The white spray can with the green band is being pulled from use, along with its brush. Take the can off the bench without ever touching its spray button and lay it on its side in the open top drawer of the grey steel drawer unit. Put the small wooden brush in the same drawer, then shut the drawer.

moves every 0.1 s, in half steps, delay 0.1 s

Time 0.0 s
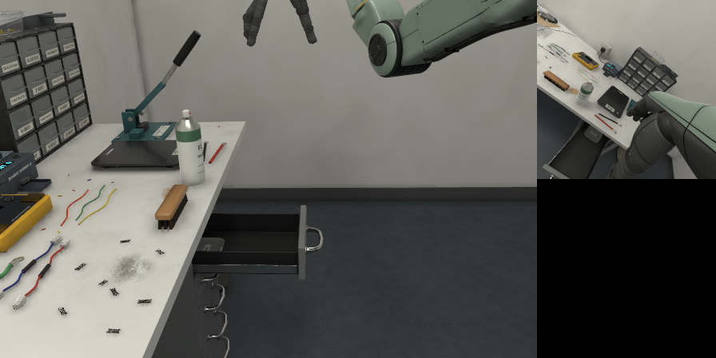C523 R508539542500600500400500508115t519487648i527625649m505626650r484626645e562538484

hold
R498502496498502501500t500503501i500496501m500496500r500496500
R494506492497506503500t500507501i500493501m500493500r500493500
R489512485493512509500t500510501i500490501m500490500r500490500
R483520475488518514500t500511500i500490500m500489500r500490500
R478526468485522517500t500511500i500490500m500489500r500489500
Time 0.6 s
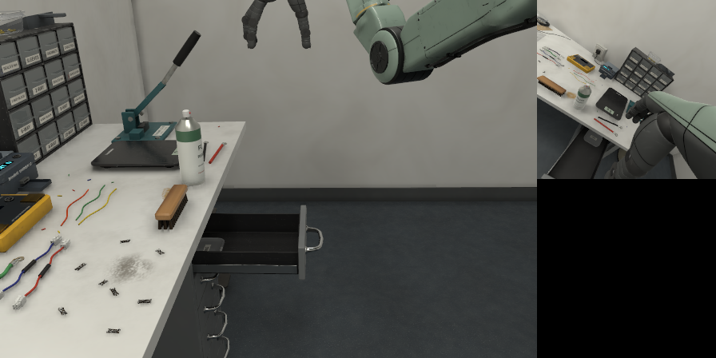C523 R506541539495600496401496515101t520496649i527616650m505617650r484617645e563541483

R474530465484526520500t500511500i500490500m500489500r500489500
R476532464483526522500t500502500i500501500m500499500r500494500
R476532464483526520500t500511500i500496500m500497500r500495500
R477530466483528520500t500501500i500500499m500498500r500499500
R477530466483528520500t500503500m500495500r500497500
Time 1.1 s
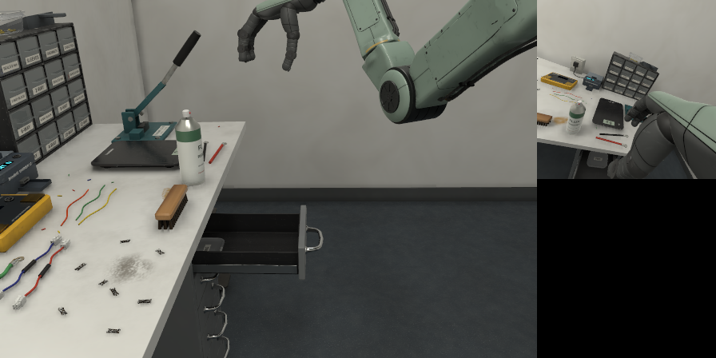C523 R499549529474595485410482540079t520509649i527607650m505607650r484605645e566557472

R477530466484526520500i500497500m500496500
R478530468485526521500t500511500i500494501
R480530469483526522500t501523498i500487500m500495499
R480530469483526520500t500501500i500499500m500499500
R481532471483528520500t500491500m500501500
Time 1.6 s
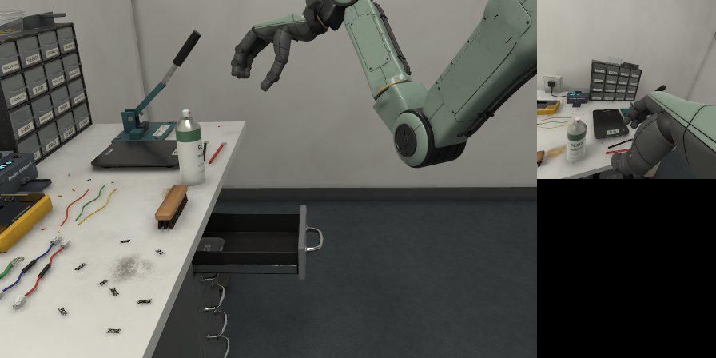C523 R492557520451585480428474565056t520524648i527597650m505601649r484603645e570572457

R483532470483528520500i500506500
R485532469483526520500
R486532471485526521500
R486532471485528521500t500499500
R486532473483528520500
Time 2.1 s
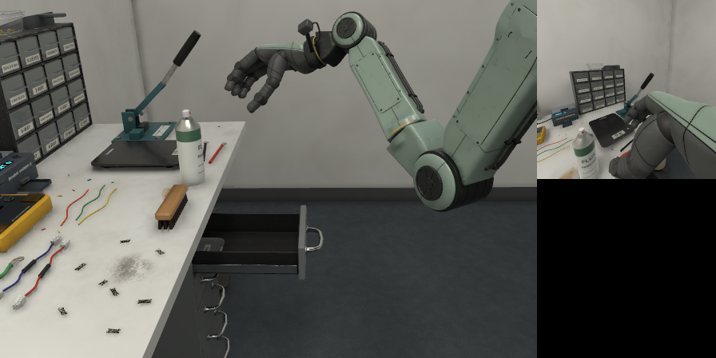C523 R487565513431570483453475585073t520510649i527602650m505603650r484603645e575583438

R486532473483526520500
R488534472484526520500
R490534472484528520500
R493534473483528522500
R493536473483526522500
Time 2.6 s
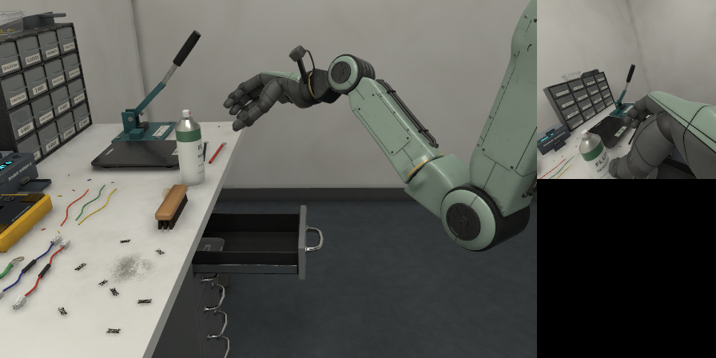C523 R483573505416553493482483597074t520510649i527602650m505603650r484603645e581590420

R493536473484526520500
R494536475484526518500
R494534475484524518500
R494526481489520515500
R496516486493512509500
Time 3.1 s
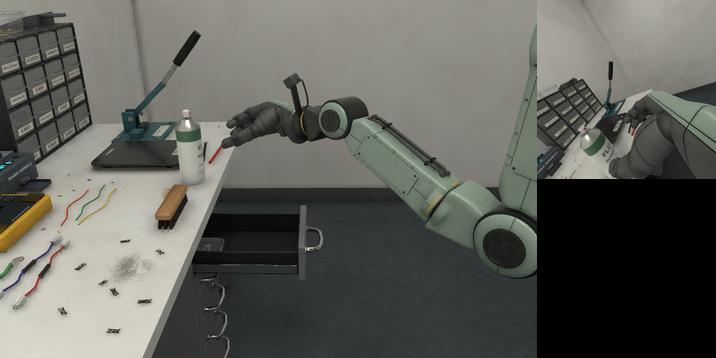C523 R481581500408539507506496600074t520510649i527602650m505603650r484603645e589593406

R499506492496506506500
R499502498
hold
hold
R498500501
R489502500t500504500i500497500m500496500r500496500
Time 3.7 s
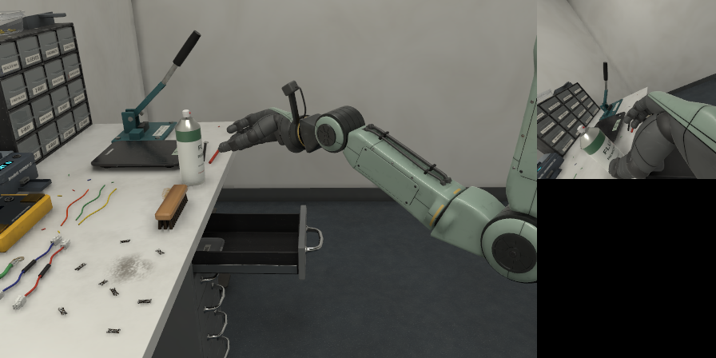C523 R480583498407534511512500599074t520510649i527602650m505603650r484603645e591593404

R474506500499500498500t500505500i500495500m500495500r500495500
R452510501t500502500i500499500m500499500
R434514504t500511500i500494500m500497500
R426514505t500501500i500499500m500499500
R432512505t500506500i500495500m500497500r500496500
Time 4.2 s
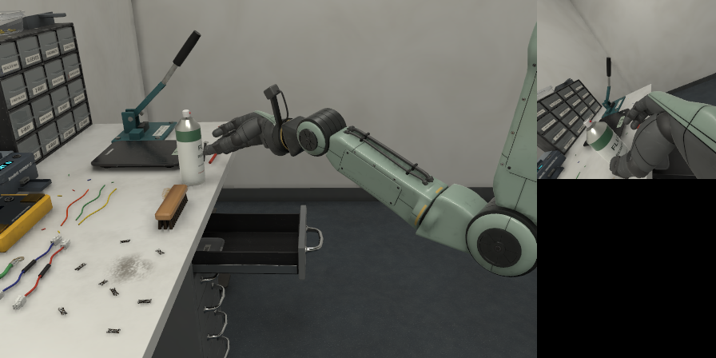C523 R472585498407535511512500599067t520513649i527599650m505600650r484599645e585592408

R452506505t500499500i500499500m500499500r500499500
R469502504t500503500i500495500m500496500r500496500
R486500502t500503500i500495500m500495500r500495500
R496498500i500496500m500495500
Rt500503500i500497500m500499500
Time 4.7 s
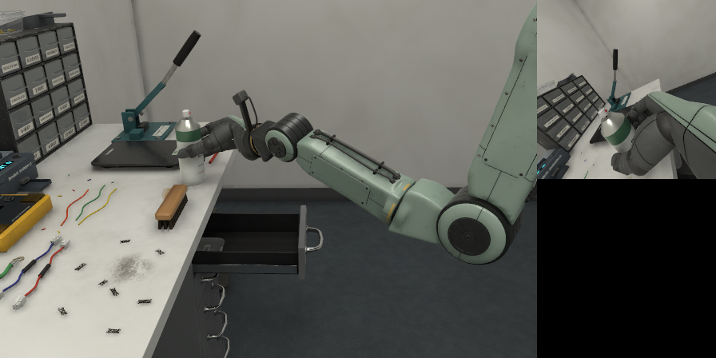C523 R458587500407534511512500599055t520520649i527592650m505595650r484594646e577591413

Rt500512498i500493499m500497499r500495500
Rt500502500i500497500m500497500r500497500
Rt500499500i500499500m500496500r500495500
Rt500501500i500498500m500501501r500499500
Rt501514498i500493499m500499500r500498500
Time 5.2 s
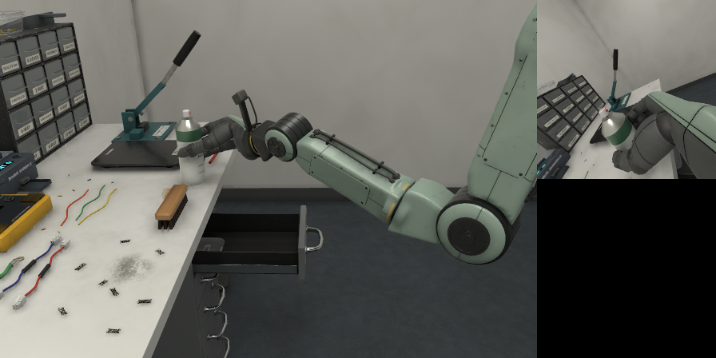C523 R458587499407535511512500599048t520523649i527589650m505590650r484588646e577591413

Rt501525495i500488498m500496499r500497499
Rt502529493i500485497m500493498r500496499
Ri500484496r500495499
Rt501528493i499482496m500492498
Rt501527493
